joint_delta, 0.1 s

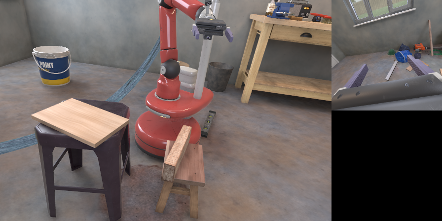R joints -70 -20 -7 124 -89 26 -86, 357 351 834, 77 59 -24, 60 -80 -1, 110. Torso joints 128. Camera 1089 641 935, -75 -47 -47, -57 82 10

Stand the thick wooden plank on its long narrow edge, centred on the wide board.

R514511512536462521555500
